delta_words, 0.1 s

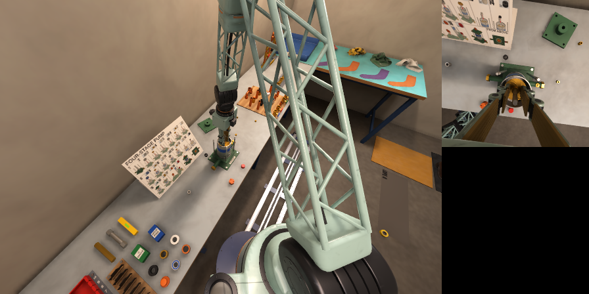R 20 780 601, 0 100 0, 55 0 84, 32. Base. Head -2 55. Camera 1761, 0 82 58, 100 0 0

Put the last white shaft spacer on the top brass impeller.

R up 15 tipaway 0 B500500500
